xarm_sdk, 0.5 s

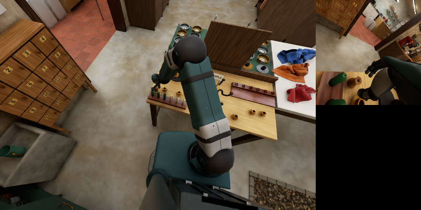R 549 287 96, 6 -10 -99, 78 63 -2, 46, tips 15 16 124, 24 77 125, 6 77 125. Base. Camera 1 184 886, 43 7 -90, 17 -98 0
arm.set_servo_cartesian([548.9, 287.1, 95.9, -179.0, 6.9, 128.9])
arm.set_gripper_position(407)
arm.move_thumb(15.2, 16.4, 124.2)
arm.move_index(23.7, 77.1, 125.1)
arm.move_middle(6.3, 77.4, 125.1)
base.move(0.0, 0.0, 0.0)

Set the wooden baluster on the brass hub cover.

arm.set_servo_cartesian([549.3, 295.3, 80.2, -179.6, 6.8, 129.6])
arm.set_gripper_position(410)
arm.move_thumb(15.5, 16.2, 124.2)
arm.move_index(23.5, 77.9, 125.3)
arm.move_middle(6.3, 78.1, 125.3)
